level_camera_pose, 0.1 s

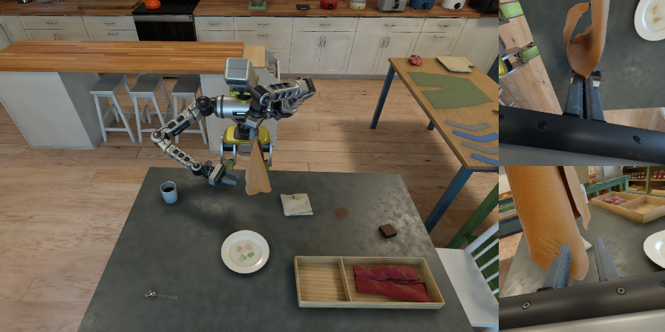R -77 1033 1015, 94 8 -32, -33 1 -95, 30. L 6 768 1021, -16 99 6, -40 0 -92, 2. Base. Camera 1210, -1 68 73, 100 1 0
R481758504594508468467501405030 L501692505484599506460500408002 B500500500

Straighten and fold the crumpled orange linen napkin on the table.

R483758500597506476476501403030 L501692505484599506460500408000
